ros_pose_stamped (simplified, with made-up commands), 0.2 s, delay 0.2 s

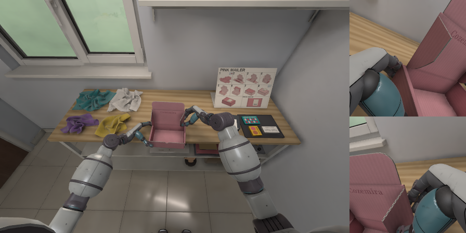R 637 -45 893, 1 70 -71, 100 -3 -1, 37, tips 21 26 153, 30 84 155, 6 84 155. L 591 147 798, -2 -89 -46, -100 2 0, 119, tips 21 21 146, 30 -135 150, 6 -130 154. Base. Head 1 50. Camera 142 1 1514, 64 1 -77, 2 -100 0
right_pose: {position: {x: 0.6370, y: -0.0450, z: 0.8930}, orientation: {x: -0.666, y: -0.642, z: -0.269, w: 0.268}}
right_gripper: {position: 0.0369}
right_thumb: {thumb_x: 0.0210, thumb_y: 0.0263, thumb_z: 0.1533}
right_index: {index_x: 0.0297, index_y: 0.0835, index_z: 0.1545}
right_middle: {middle_x: 0.0060, middle_y: 0.0837, middle_z: 0.1546}
left_pose: {position: {x: 0.5914, y: 0.1475, z: 0.7977}, orientation: {x: 0.599, y: -0.611, z: 0.363, w: 0.369}}
left_gripper: {position: 0.1190}
left_thumb: {thumb_x: 0.0211, thumb_y: 0.0212, thumb_z: 0.1464}
left_index: {index_x: 0.0296, index_y: -0.1354, index_z: 0.1501}
left_middle: {middle_x: 0.0062, middle_y: -0.1296, middle_z: 0.1539}
base: {forward: 0.0000, left: 0.0000, turn_left: 0.000}
head: {pan: 0.019, tilt: 0.872}

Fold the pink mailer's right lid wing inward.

right_pose: {position: {x: 0.6371, y: -0.0363, z: 0.8926}, orientation: {x: -0.667, y: -0.641, z: -0.269, w: 0.267}}
right_gripper: {position: 0.0260}
right_thumb: {thumb_x: 0.0213, thumb_y: 0.0282, thumb_z: 0.1532}
right_index: {index_x: 0.0296, index_y: 0.0756, index_z: 0.1546}
right_middle: {middle_x: 0.0060, middle_y: 0.0756, middle_z: 0.1547}
left_pose: {position: {x: 0.5914, y: 0.1471, z: 0.7968}, orientation: {x: 0.600, y: -0.611, z: 0.361, w: 0.369}}
left_gripper: {position: 0.1184}
left_thumb: {thumb_x: 0.0195, thumb_y: 0.0128, thumb_z: 0.1486}
left_index: {index_x: 0.0293, index_y: -0.1192, index_z: 0.1550}
left_middle: {middle_x: 0.0052, middle_y: -0.1236, middle_z: 0.1546}
